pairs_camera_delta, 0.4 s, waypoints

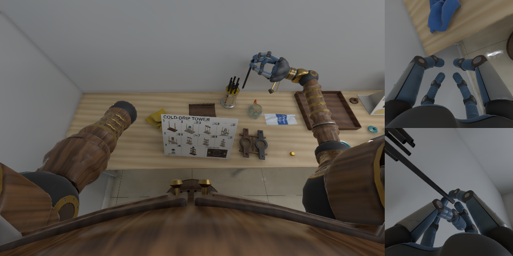R 335 -353 809, -92 -35 17, 0 -45 -89, 0, tips 0 34 119, 13 0 180, 0 35 179, -14 -1 180. L -615 249 702, -32 7 94, 92 -22 33, 38, tips 0 29 179, 29 0 179, 0 -29 179, -29 0 179. Base. Camera 951, 0 -45 -89

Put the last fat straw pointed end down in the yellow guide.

R: position x=-2 y=+0 z=+0 thumb thumb_x=+0 thumb_y=+0 thumb_z=+0 index index_x=-8 index_y=+0 index_z=-4 middle middle_x=+0 middle_y=+0 middle_z=+0 ring ring_x=+8 ring_y=+0 ring_z=-4 | L: position x=+0 y=+0 z=+0 rotation rx=+0.0 ry=+0.1 rz=+0.0 thumb thumb_x=+0 thumb_y=+0 thumb_z=+0 index index_x=+0 index_y=+0 index_z=+0 middle middle_x=+0 middle_y=+0 middle_z=+0 ring ring_x=+0 ring_y=+0 ring_z=+0 | base forward=+0 left=+0 turn_left=+0.0
